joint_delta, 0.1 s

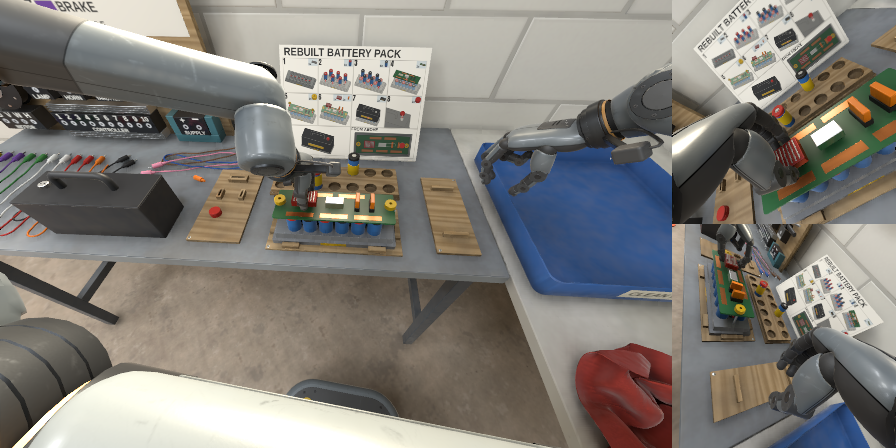R joints 114 99 -109 122 119 -46 -17, 528 -246 174, 0 0 -100, 63 78 0, 32, tips 16 22 123, 26 71 124, 6 71 124, -13 41 67. L joints 121 76 -117 123 -106 56 -97, 491 138 111, -2 -2 -100, -99 -11 2, 30, tips 17 -23 123, 26 -69 124, 6 -70 124, -14 -43 56. Torso joints 546. Base. Head 9 52. Camera 126 12 495, 61 10 -78, 16 -99 0

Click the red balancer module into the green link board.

R500501500501499501500501t500500500i500500500m500500500r500500499 L499500501499499499499485t502481495i499510498m500509497r500500500
